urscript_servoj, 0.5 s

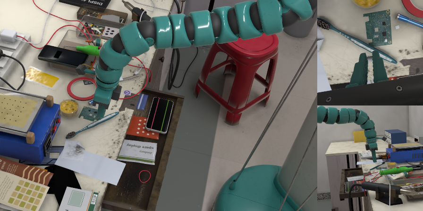R joints -23 15 25 8 30 -28 23, 685 -354 54, 7 -6 -100, -67 -75 0, 11. Torso joints 797. Camera 1173 523 1139, -44 -54 -72, -84 53 11
servoj([-0.3956, 0.2662, 0.4349, 0.1326, 0.5286, -0.4850, 0.4072])
rq_move(230)
set_torso([0.797])

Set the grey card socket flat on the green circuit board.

servoj([-0.1889, 0.3507, 0.3189, 0.0326, 0.2855, -0.4005, 0.3383])
rq_move(234)
